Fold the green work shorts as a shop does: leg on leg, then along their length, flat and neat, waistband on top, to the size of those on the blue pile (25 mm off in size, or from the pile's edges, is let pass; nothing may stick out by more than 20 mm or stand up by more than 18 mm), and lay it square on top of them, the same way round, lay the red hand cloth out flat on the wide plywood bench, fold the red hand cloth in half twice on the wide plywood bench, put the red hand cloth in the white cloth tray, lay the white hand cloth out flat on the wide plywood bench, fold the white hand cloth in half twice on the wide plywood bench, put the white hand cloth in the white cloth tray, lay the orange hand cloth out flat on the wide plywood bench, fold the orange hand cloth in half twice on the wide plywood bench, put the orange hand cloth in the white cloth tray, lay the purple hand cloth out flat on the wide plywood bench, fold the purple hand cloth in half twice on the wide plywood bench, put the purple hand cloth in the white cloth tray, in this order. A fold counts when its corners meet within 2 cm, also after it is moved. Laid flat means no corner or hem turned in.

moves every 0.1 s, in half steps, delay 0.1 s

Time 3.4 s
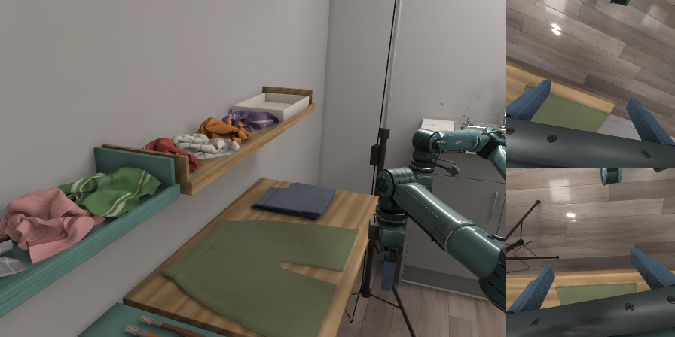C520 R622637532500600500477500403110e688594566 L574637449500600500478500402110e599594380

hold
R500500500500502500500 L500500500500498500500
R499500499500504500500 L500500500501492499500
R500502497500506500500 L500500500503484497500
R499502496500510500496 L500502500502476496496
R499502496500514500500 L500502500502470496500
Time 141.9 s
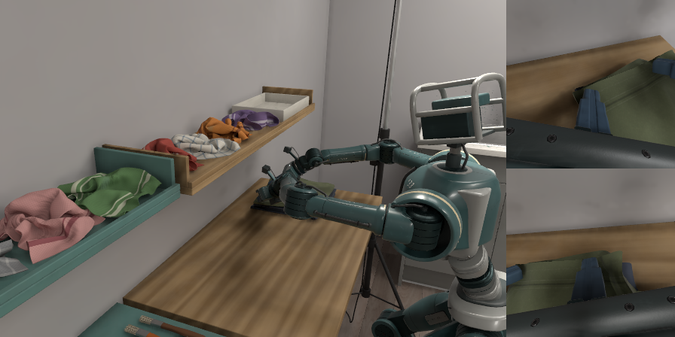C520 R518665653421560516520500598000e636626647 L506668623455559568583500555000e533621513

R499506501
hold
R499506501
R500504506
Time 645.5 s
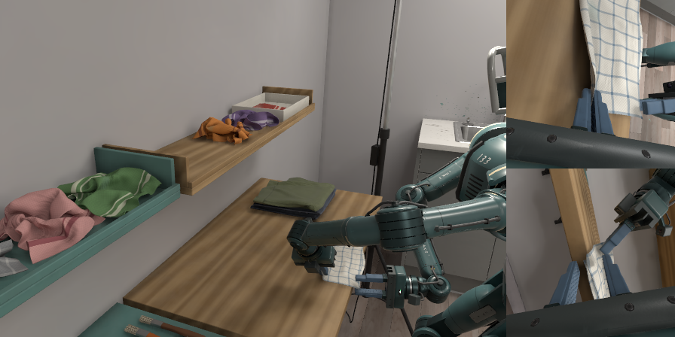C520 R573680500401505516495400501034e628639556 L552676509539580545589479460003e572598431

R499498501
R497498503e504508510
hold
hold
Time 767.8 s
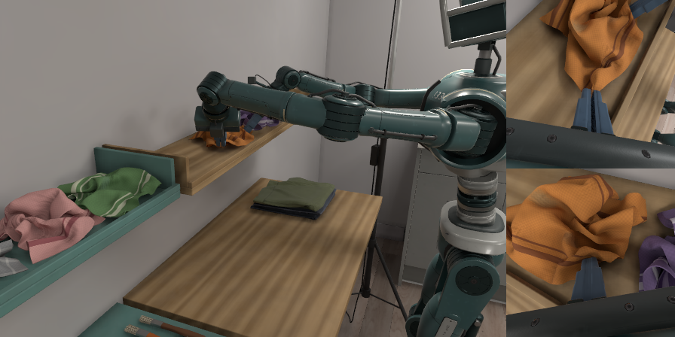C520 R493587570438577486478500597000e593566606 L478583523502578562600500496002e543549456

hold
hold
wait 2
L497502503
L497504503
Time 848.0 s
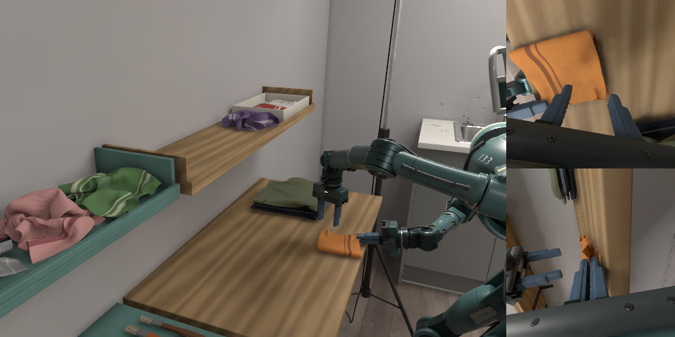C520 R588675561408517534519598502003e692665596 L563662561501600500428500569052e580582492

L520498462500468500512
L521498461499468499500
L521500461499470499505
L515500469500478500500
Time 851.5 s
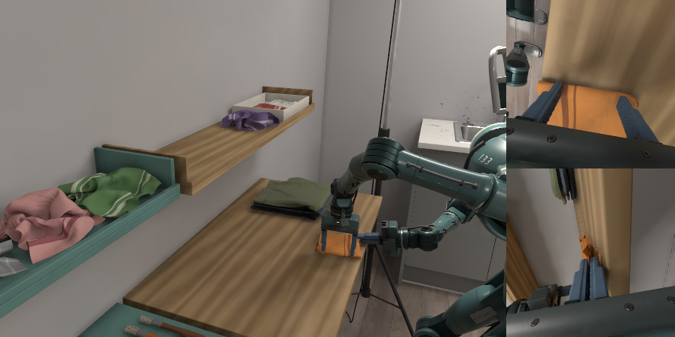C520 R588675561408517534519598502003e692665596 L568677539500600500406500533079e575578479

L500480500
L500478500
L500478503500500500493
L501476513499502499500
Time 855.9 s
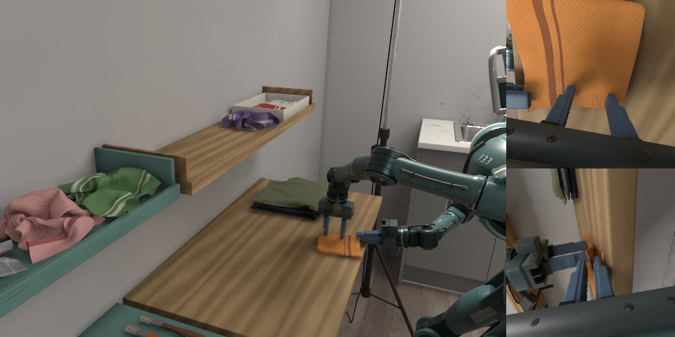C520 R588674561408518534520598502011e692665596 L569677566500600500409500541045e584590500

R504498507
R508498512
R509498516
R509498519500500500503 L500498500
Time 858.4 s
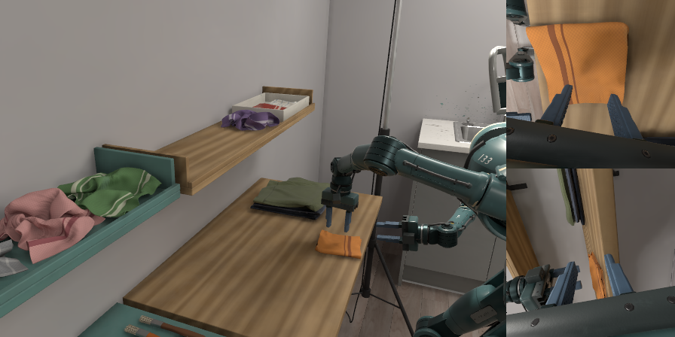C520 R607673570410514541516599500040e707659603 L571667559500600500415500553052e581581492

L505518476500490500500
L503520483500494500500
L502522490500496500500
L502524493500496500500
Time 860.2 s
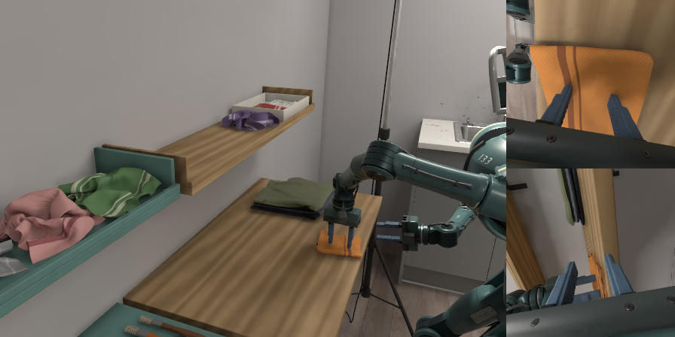C520 R607673570410514541516599500040e707659603 L572677552500600500410500544052e578583489

L504502499
L507502496500502500500
L510504496500506500500
L511502495500506500500
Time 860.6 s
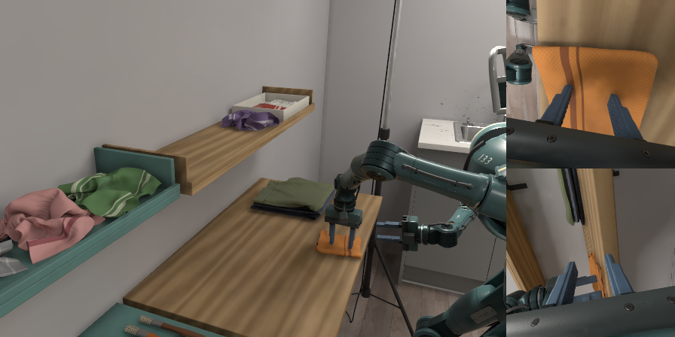C520 R607673570410514541516599500040e707659603 L573678552500600500411500545052e578583489

L513502493500506500500
L513502493500506500500
L516504493500506500500
L516504493500508500500
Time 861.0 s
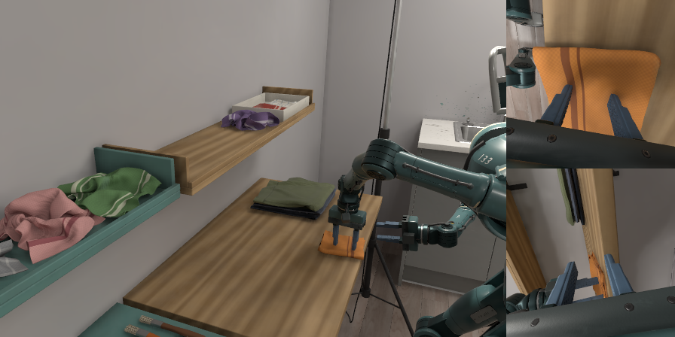C520 R607673570410514541516599500040e707659603 L576678550500600500413500550052e578582488

L514504492499508499500
L513502493499506499500
L513502493500506500500
L511502495
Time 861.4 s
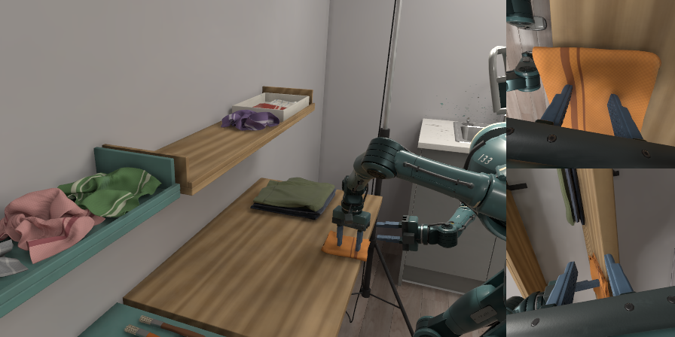C520 R607673570410514541516599500040e707659603 L579678549500600500416501554052e578581488

L509502495500504500500
L506504497
hold
L501502499
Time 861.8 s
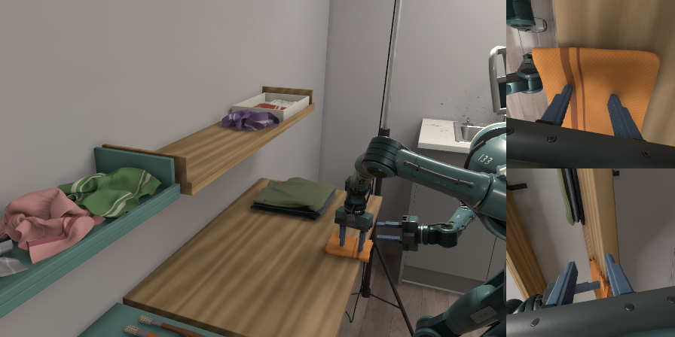C520 R607673570410514541516599500040e707659603 L580678548500600500417500556052e578580487

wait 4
L504502499
L506504497
L506502497
L506502497
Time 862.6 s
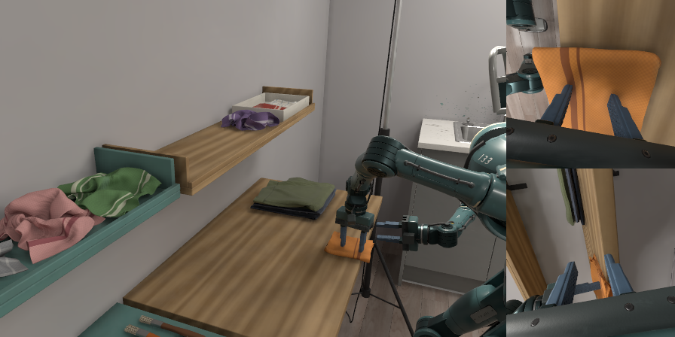C520 R607673570410514541516599500040e707659603 L581678548500600500417500556052e578580487

L506504497
hold
hold
hold
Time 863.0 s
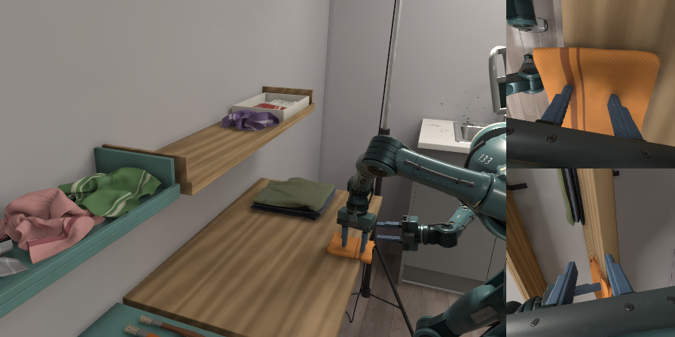C520 R607673570410514541516599500040e707659603 L582678548500600500417500556052e578579487

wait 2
R500504497 L501498499
R499508496499500501505 L501492499
R495514491498500504500 L500484500
R493518487498500504504 L499476501
R492516486498500504500 L497470500500502500500
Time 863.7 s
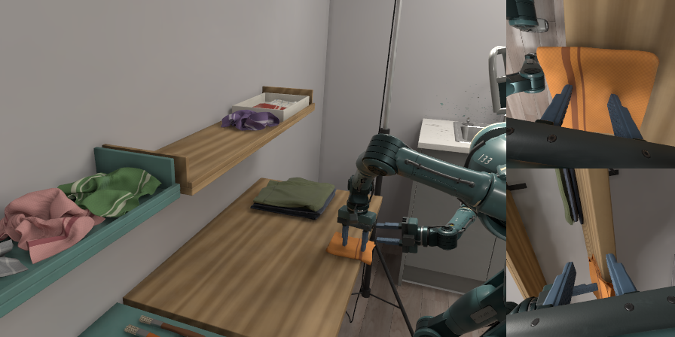C520 R607675568410513541514599500045e707660601 L582677547500600500417500556052e578578487

R489512483497500506500 L494468497499506501500
R487510480498500504500 L484464485497516503500
R484510477498500504500 L473462474496524504497
R481508474 L460462460496528504500
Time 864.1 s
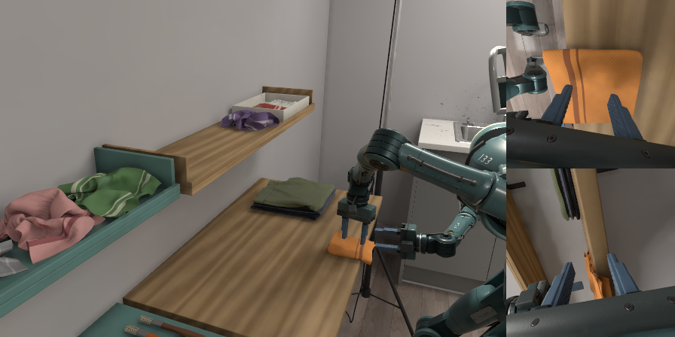C520 R605678565409510541511599498048e705663597 L580670546499600499421500561052e578574484

R481504474499500501500 L455464455496528504500
R482504475497500503500 L452464455496528504500
R487502477 L453466456494530505500
R489502480 L455468460496532507500
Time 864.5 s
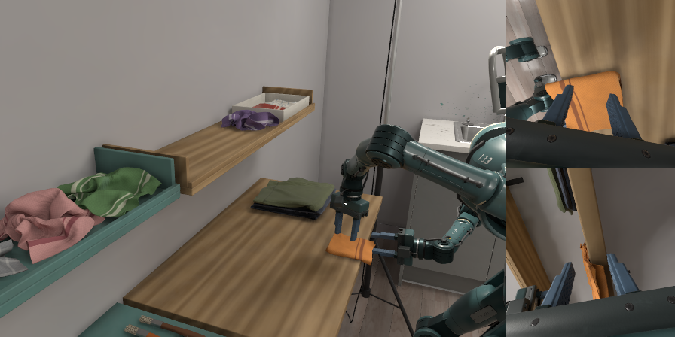C520 R600679559409509541508600497048e701667592 L571661537496600496436500577049e576569474

R489500483 L456470462497534508497
R491500484501500501500 L457472460497534508500
R491500484 L459474462497534508500
R491500484e480504494 L457474463497534508500
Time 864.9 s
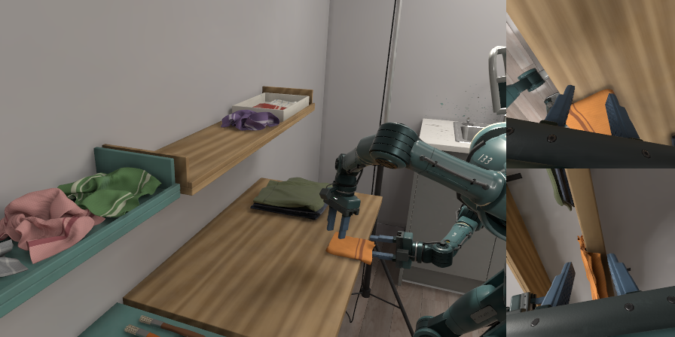C520 R598679555409508541508600497048e698669588 L561654528489599496458499591046e576566464

R491500484499500501497e476502498 L460474463497534508500
R491500487499500501497e480504494 L463476463497534508500e500498453
R492500486500500500497 L467478465497534508497
R492500486 L470478465498532510500
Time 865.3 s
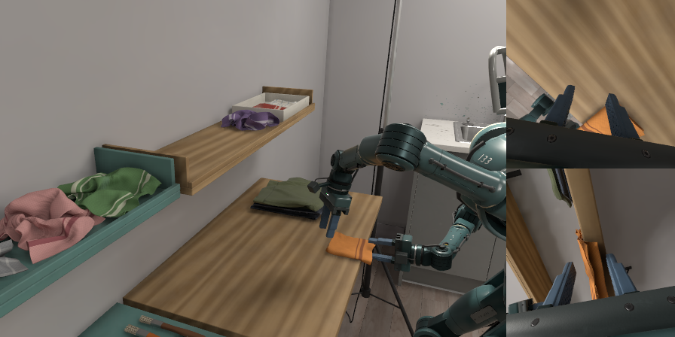C520 R596679552409507541507600496045e694669586 L552649520482598497483499599046e576564454

R492500486 L471478469500532511500e503502448
R492498486e483502491 L473478471501534513500
R492498486500500500497e479500495 L474480469502534511497
R493500487 L477482472501532510500
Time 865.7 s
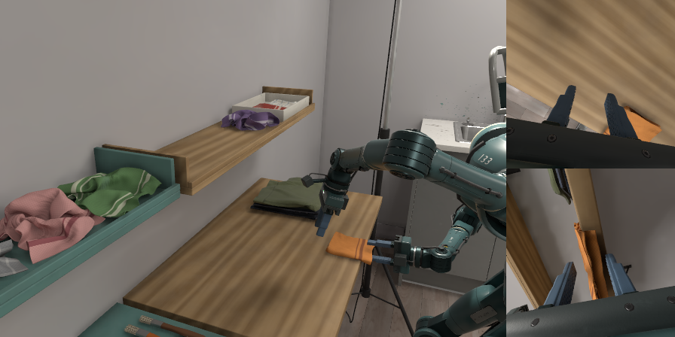C520 R594679548409507541507600497044e692670584 L546644512474596503509499600043e577565443

R493500487 L481484477501530510500e506514453
R495500491 L486488483501522507500e504516463
R496500496 L492492488500512503500
R499500499 L496496496500506503500
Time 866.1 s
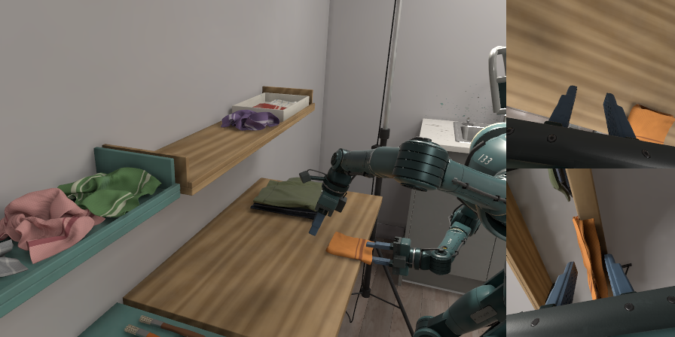C520 R593679546409507541507600497041e689671582 L542640507469594510530500595040e578567432

hold
hold
L500500500
R500500500500500500489
hold
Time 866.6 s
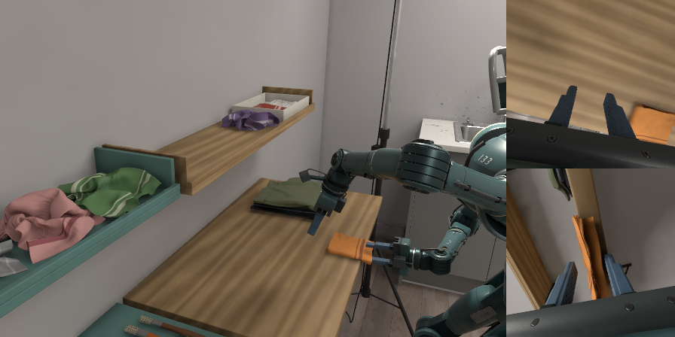C520 R592679546409507541507600497041e689671582 L541640506468594511533500594040e578567431

hold
hold
R500500500500500500491
R500498500
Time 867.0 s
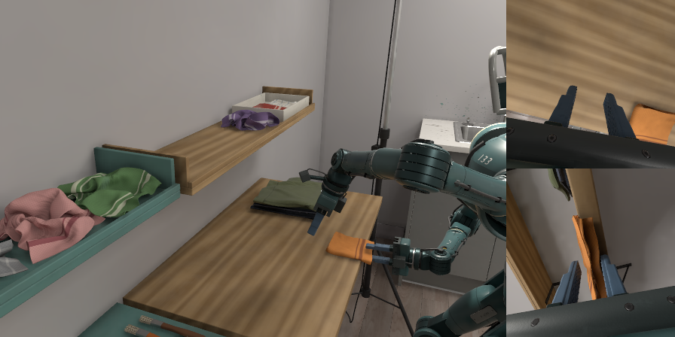C520 R592679546409507541507600497030e689671582 L541640506468594511533500594040e578567431

R500498500500500500492
hold
R500500500500500500487
hold
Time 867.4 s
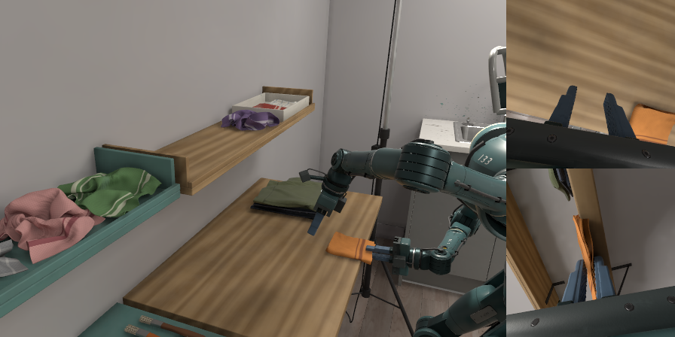C520 R592679546409507541507600497013e689671582 L541640506468594511533500595040e578567431

hold
hold
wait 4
R500496500 L500498500
R500492500 L500496500500502500500
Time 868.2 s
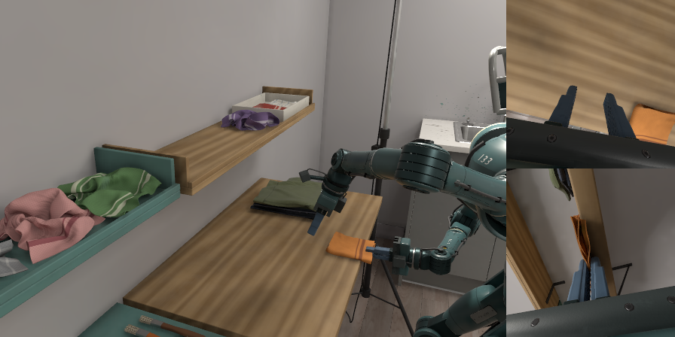C520 R592679546409507541506600497004e689671582 L541640506468594511533500594040e578567431

R496482501 L500492500501504501500
R493474504499498499500 L500490500501504501500
R491468505 L499490499500504503500
R488466508500498497500 L499488499500504503500
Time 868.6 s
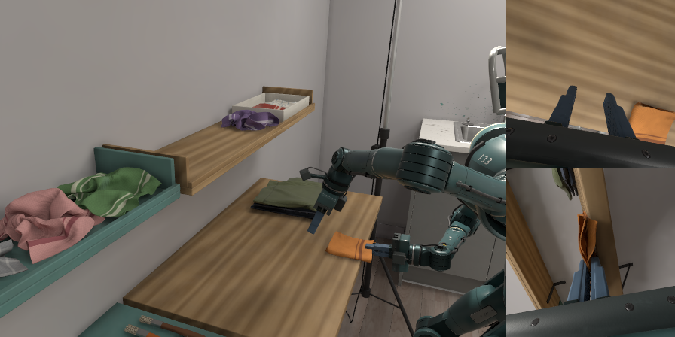C520 R592675546409508540508600496004e689671582 L541638506467594512535500594040e579567430

R486464508 L500488500503504503500
R486464508499500499500 L500488500503504503497
R483462511497498497500 L500488500501506504500
R478462512499498496500 L501486501501506504500
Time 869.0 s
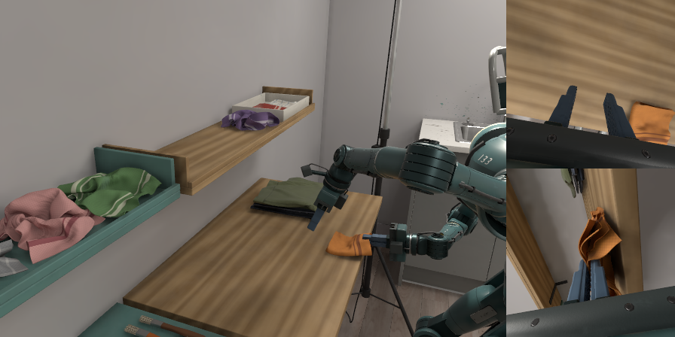C520 R589667548409510539509599496004e687670583 L541636506466593514538500593037e580566429

R473460517499498496500e471490513 L501486501501506504500
R470458520499498496500 L501488499501508504500
R467456523499498496500 L501488499503508503500
R465454524499498496500 L501486501503506503500
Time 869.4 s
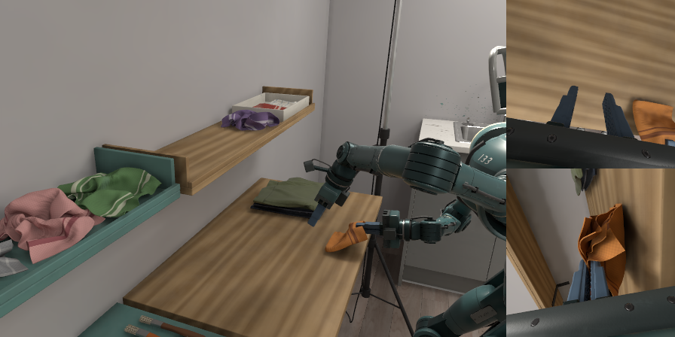C520 R583659551408514538513599495004e681668586 L542633506463591517543500590037e581566426

R467454526499496496500 L503484503501506504500
R468454527497496497500 L501482501501508504500
R468454533497496497500 L501480501503508503500
R466452537497496494500 L503480503504508504500
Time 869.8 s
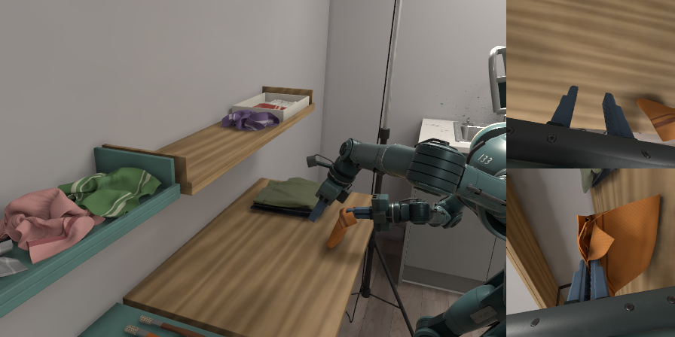C520 R576648557408517535516598494004e674666589 L542629507462590521548500588037e582565424

R469452546497494494500 L503478503503510506500
R471452551499494496500 L503476503501510504497
R474452554499494496500 L506476503503508503500
R477450554497494494500e479460547 L504476504503510503500
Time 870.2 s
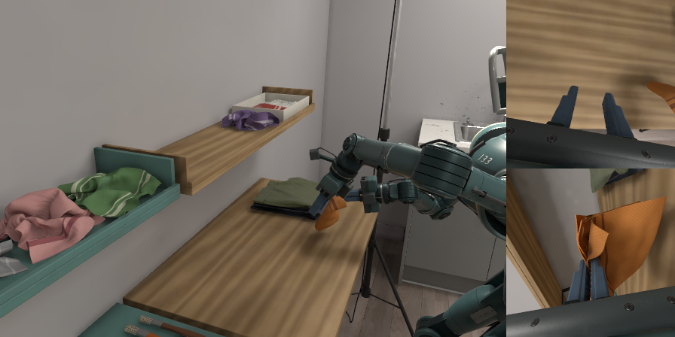C520 R569638567407521531520598493004e668660596 L542624507460588525554500584034e583565422

R483448555497494494500 L504476504503510503500
R490448553499496493500 L504476504503510503500
R495448554499498493500 L505476506504510504500
R500448558497498494500 L505476509504512504500
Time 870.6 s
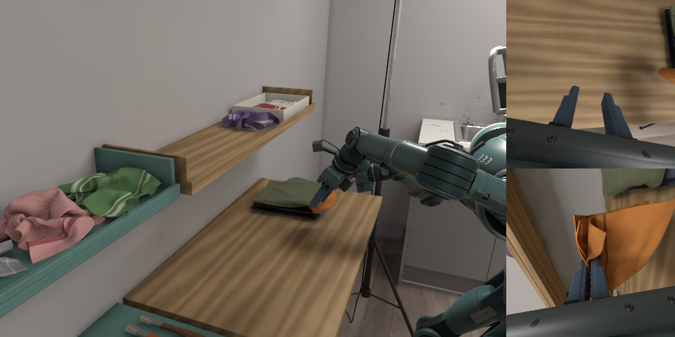C520 R565626579407526527525596493004e664651606 L544619508460587530560500580034e585565420

R502450561497498494500 L507478510503512503500e506492497
R506448562499498493500 L507476510503512503500
R509446560497500491500 L507476510501512504500
R511444556497500491500 L505476511504512504500
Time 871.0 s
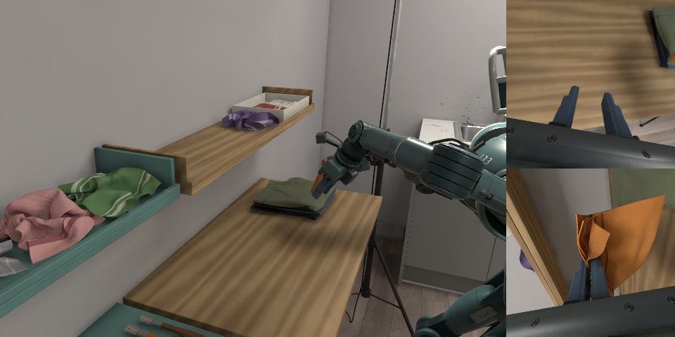C520 R565615592408531525530595492004e664642614 L545614510461585536567500574034e586564418

R513444546499500493500 L507476513503510503500
R514442539497500494500 L508476512503510503497
R514440536497502494500 L507476513503510503500
R516440534499504493500 L507476513501510501500
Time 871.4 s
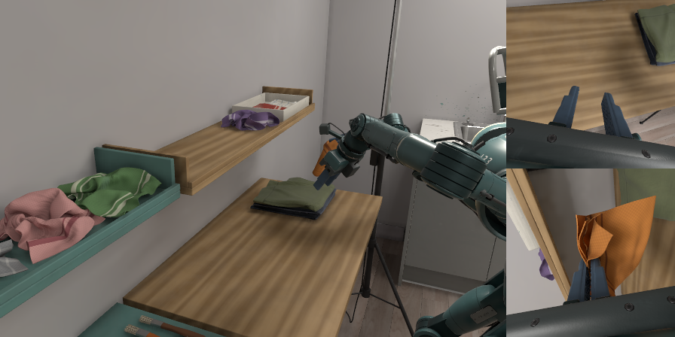C520 R568602603410537525535593490004e663633620 L547608513462583541573500568031e586563418

R517438530499504493500 L507476513501510501500
R516438526497504491500 L507476513501510501500
R515438522497504491500 L508478512503510500500
R512442519497502494500 L508480512503508500500
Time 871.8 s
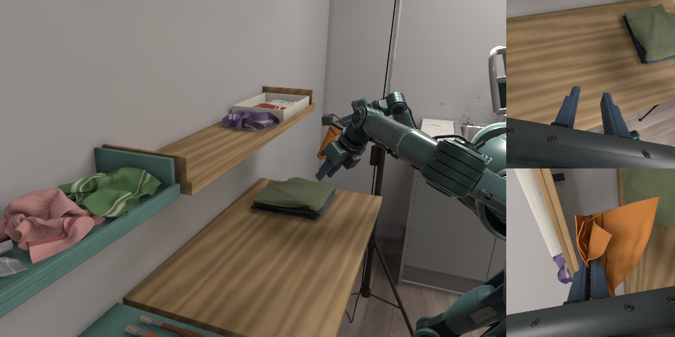C520 R572588610413542527540591488004e659622624 L548603516464582545578500563031e586563419

R509456513499502496500 L504484510501506501500
R507474507 L501490507501504501500
R503488503
L500500500500500500500
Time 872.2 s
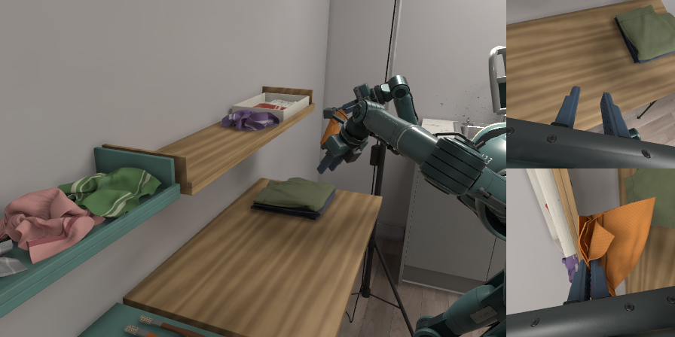C520 R574579613415545528543589486004e656615624 L549600518466581548581500559031e586562419

R500500500
hold
hold
L500498500
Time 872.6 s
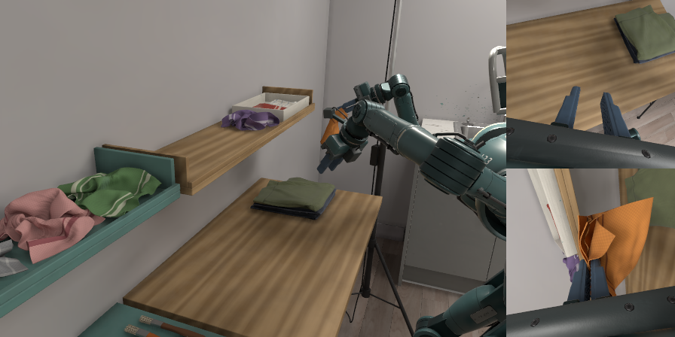C520 R574578613415545528543589486004e656614624 L549599518466581548581500559031e586562419

R500494500e497494497 L500492500e503488500
R500482500e497482497 L500480500e503476500
R500468500e499468499 L501468499e501466499
R501458499e497458500 L501460499e500460500
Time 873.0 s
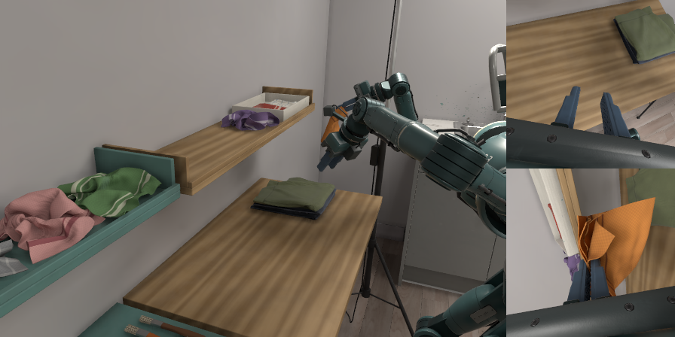C520 R574576613415545528543589486004e656612624 L549597518466581548581500559031e586559419

R501448499e494450500 L500450500e501456501
R500450500e494452500 L500450500e501458501
R500460500e499460499 L500460500e500462500
R500464500e500462500 L500464500e500462500
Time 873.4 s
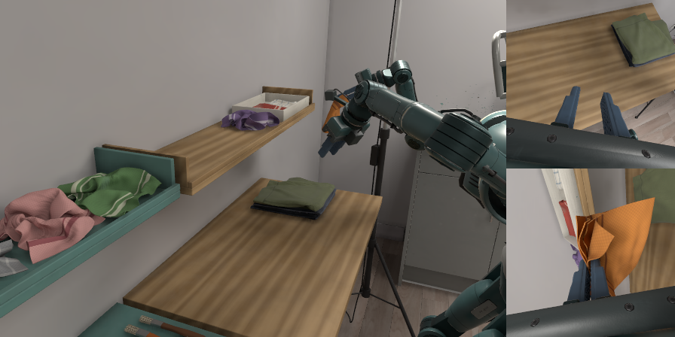C520 R574566613415545528543589486004e655602624 L549587518466581548581500559031e587550420

R500462500e500460500 L500464500e500462500
R500460500e500458500 L500460500e500462500
R500462500e500462500 L500462500e499462501
R500464500e500464500 L500466500e500462500
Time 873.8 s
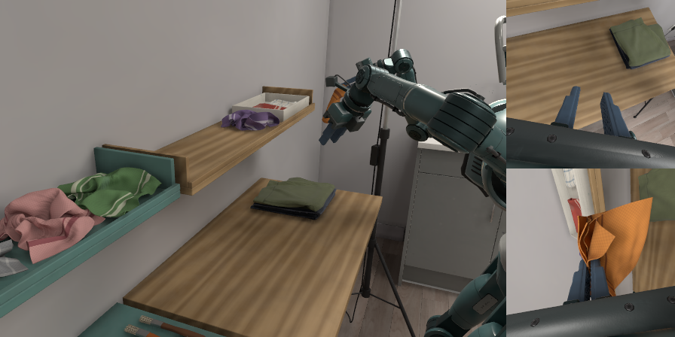C520 R574557613415545528543589486004e655594624 L549578518466581548581500559031e587542420

R500464500e500462500 L500464500e500462500
R500462500e500460500 L500462500e500462500
R500462500e500460500 L500462500e500462500
R500464500e500462500 L500464500e500462500
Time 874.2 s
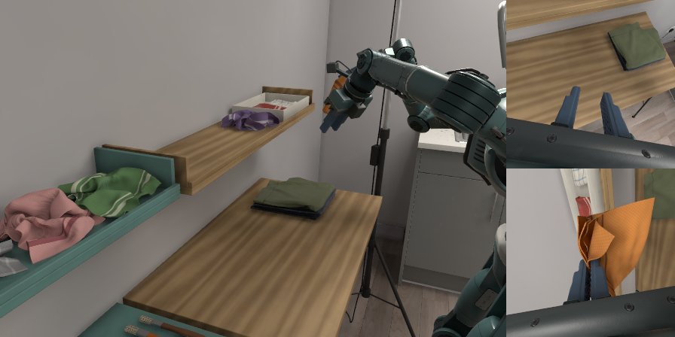C520 R574549613415545528543589486004e655586624 L549570518466581548581500559031e587533420

R500466500e500464500 L500466500e500462500
R500474500e503470500 L500474500e497466500
R500486500e504482502 L500486500e497478500
hold
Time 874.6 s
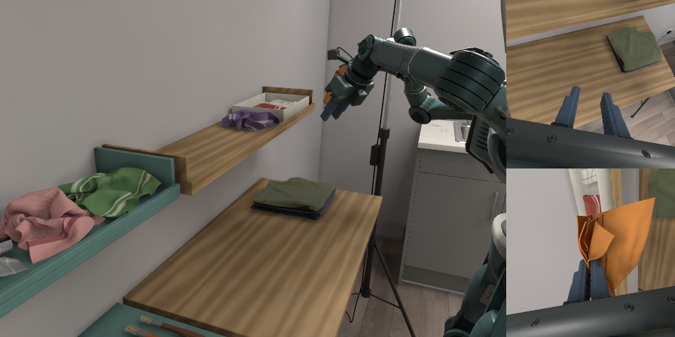C520 R574541613415545528543589486004e655578624 L549563518466581548581500559031e587525419

hold
hold
hold
hold
hold
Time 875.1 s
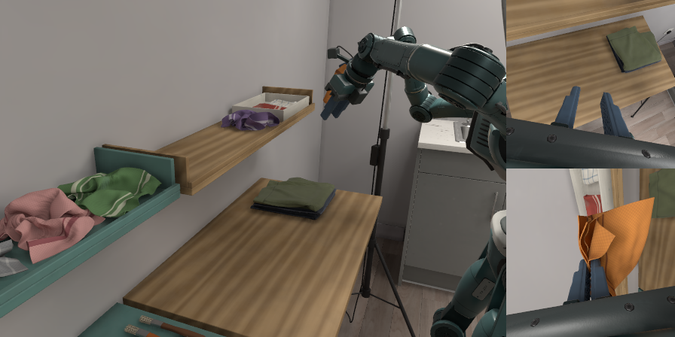C520 R574541613415545528543589486004e656577624 L549562518466581548581500559031e587524419

hold
B505500500
B517498500
B532497500
B545495501
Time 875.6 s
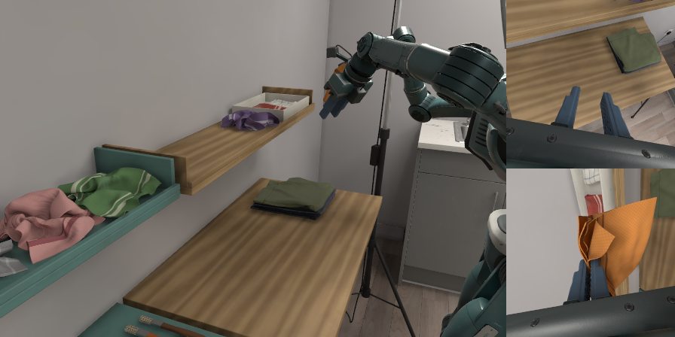C520 R573540613415545528543589486004e653577626 L547562519465581548581500559031e584524421

B552495501
R497502503499500499500 B553495500
B548495500
B537496500
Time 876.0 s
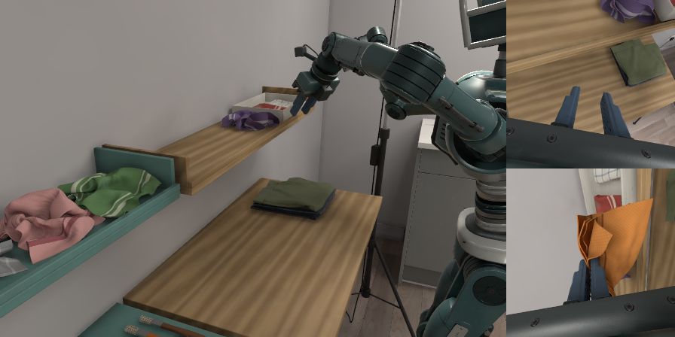C520 R552541625415546528543589486004e634577636 L527562530466581548581500559031e565524431

B523498500
hold
hold
hold
